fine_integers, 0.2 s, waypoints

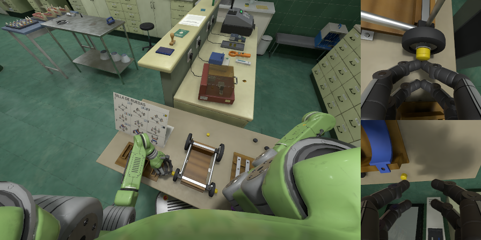R 219 -701 137, -31 -30 -90, 80 -59 -8, 32, tips 18 -25 146, 18 24 147, -18 24 147, -18 -24 147. L 254 42 39, -45 -41 -80, -86 45 25, 0, tips 17 6 145, 18 -6 145, -18 -6 146, -18 6 146. Base. Head -8 56. Camera 103 -11 791, 55 -8 -83, -14 -99 0
21879,-70088,13700,26204,13482,-6426,3247,1842,-2451,14642,1842,2396,14654,-1842,2396,14654,-1842,-2395,14655,25392,4191,3878,13809,-20791,1335,0,1743,625,14525,1842,-638,14523,-1842,-583,14607,-1842,593,14622,0,0,0,-1398,9791

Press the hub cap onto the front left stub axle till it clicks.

21950,-70014,13735,26204,13488,-6432,3267,1842,-2437,14606,1842,2429,14662,-1842,2428,14662,-1842,-2428,14663,25009,3760,3842,13663,-20767,1293,48,1793,304,14404,1842,49,14218,-1842,216,14226,-1842,-212,14219,10,14,-2,-1382,9790
